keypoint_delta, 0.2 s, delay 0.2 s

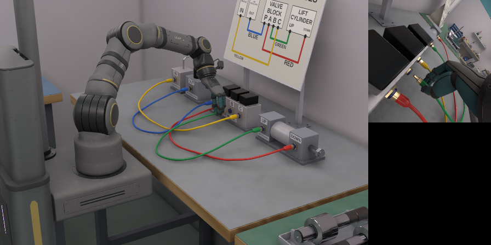R 103 701 1792, 0 100 0, 43 0 -90, 7, tips 13 28 104, 19 48 105, 7 47 105. Base. Camera 1617, 0 38 92, 100 1 0

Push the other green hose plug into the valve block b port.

R500501499505501494499501507t503523490i498487495m498488494
